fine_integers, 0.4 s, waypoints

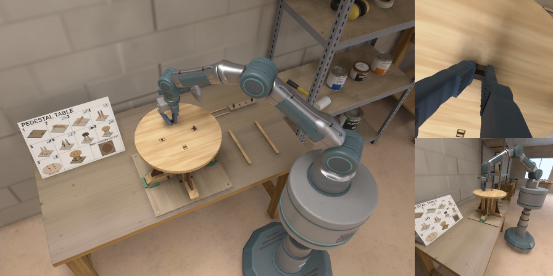R 580 437 1053, 3 -1 -100, -3 -100 1, 14. Base. Camera -401 778 2247, 55 -29 -79, -44 -90 2
58033,43700,105302,31278,-408,542,1422,0,0,0

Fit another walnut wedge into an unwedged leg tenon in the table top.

58033,43700,105702,31279,-407,550,2922,31,-19,-1
